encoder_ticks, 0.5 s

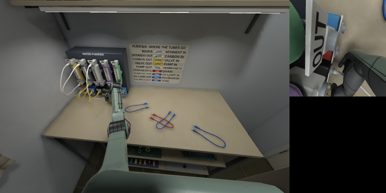R joints 72 53 48 27 -73 131, 455 -763 61, 87 -42 -24, -24 6 -97, 40, tips 18 16 142, 19 98 143, 8 53 89, -13 48 80. Torso joints 504. Base. Head -86 43. Camera 36 -83 690, 5 -73 -68, -100 -7 0
2868,2653,2596,2354,1218,3536,40,18,16,142,19,98,143,8,53,89,-13,48,80,504,0,0,2048,1070,2536

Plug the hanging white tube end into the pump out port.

2875,2639,2633,2354,1196,3540,42,20,14,142,19,98,143,8,53,90,-13,48,80,504,0,0,2048,1070,2536
